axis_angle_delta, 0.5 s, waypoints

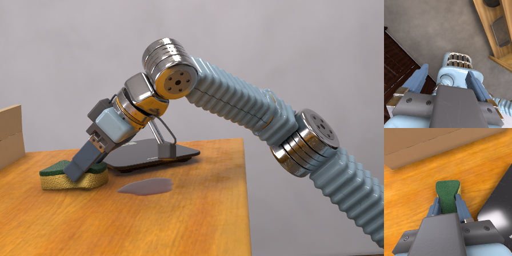R 592 -527 951, 43 -61 -67, -82 -57 0, 37. L 424 203 948, 0 0 -100, 0 -100 0, 94. Camera 1046 302 1146, -63 -76 -16, -76 65 -8

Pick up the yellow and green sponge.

right position: 0.0 0.0 0.0; rotation: 0.44 0.90 0.01 0.1; gripper: 3.2
left position: 0.0 0.0 0.0; rotation: -0.39 -0.92 0.04 0.1
